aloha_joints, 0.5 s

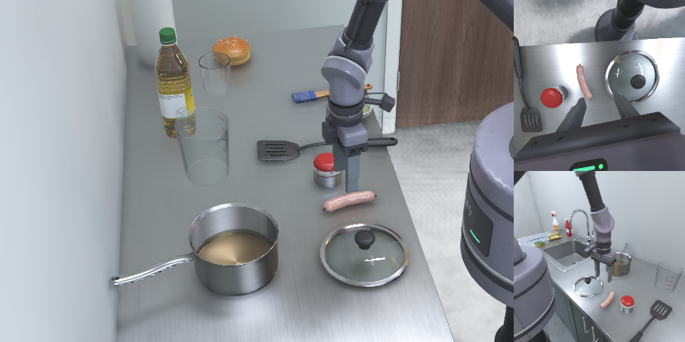R joints 30 43 120 -3 20 -47, 368 -188 127, 0 1 -100, -18 98 1, 60. Torso joints 361. Camera 612 1128 1254, -4 -77 -64, -99 10 -6
[0.516, 0.749, 2.094, -0.053, 0.352, -0.815, 0.55, 0.361]

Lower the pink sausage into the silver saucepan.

[0.634, 0.892, 2.004, -0.092, 0.284, -0.884, 0.55, 0.361]
